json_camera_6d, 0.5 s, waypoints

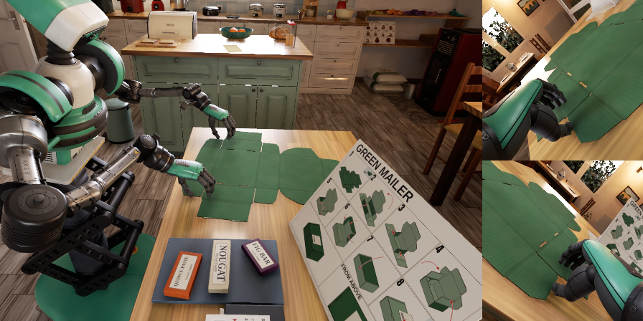R -130 93 945, 22 82 53, 97 -26 0, 40, tips 13 20 124, 21 74 125, 4 75 125, -12 75 122, -28 77 109. L -74 -101 1265, 20 88 43, -90 -1 43, 39, tips 13 -20 124, 21 -74 125, 4 -74 125, -12 -75 122, -27 -77 109. Base. Camera 1400, 3 -85 -52
{"right": {"position": [-0.130, 0.093, 0.945], "rotation": [-0.133, -0.516, 0.846, 0.967, -0.255, -0.004], "gripper": 0.040, "thumb": [0.013, 0.020, 0.124], "index": [0.021, 0.074, 0.125], "middle": [0.004, 0.075, 0.125], "ring": [-0.012, 0.075, 0.122], "little": [-0.028, 0.077, 0.109]}, "left": {"position": [-0.074, -0.101, 1.265], "rotation": [-0.387, 0.473, -0.791, -0.900, -0.009, 0.435], "gripper": 0.039, "thumb": [0.013, -0.020, 0.124], "index": [0.021, -0.074, 0.125], "middle": [0.004, -0.074, 0.125], "ring": [-0.012, -0.075, 0.122], "little": [-0.027, -0.077, 0.109]}, "base": [0.000, 0.000, 0.000]}

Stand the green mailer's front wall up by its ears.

{"right": {"position": [-0.129, 0.082, 0.950], "rotation": [-0.131, -0.519, 0.844, 0.967, -0.256, -0.007], "gripper": 0.044, "thumb": [0.022, 0.015, 0.125], "index": [0.021, 0.074, 0.125], "middle": [0.004, 0.075, 0.125], "ring": [-0.012, 0.075, 0.122], "little": [-0.028, 0.077, 0.109]}, "left": {"position": [-0.074, -0.107, 1.266], "rotation": [-0.386, 0.467, -0.796, -0.901, -0.007, 0.433], "gripper": 0.043, "thumb": [0.022, -0.016, 0.125], "index": [0.021, -0.074, 0.125], "middle": [0.004, -0.074, 0.125], "ring": [-0.012, -0.075, 0.122], "little": [-0.027, -0.077, 0.109]}, "base": [0.000, 0.000, 0.000]}
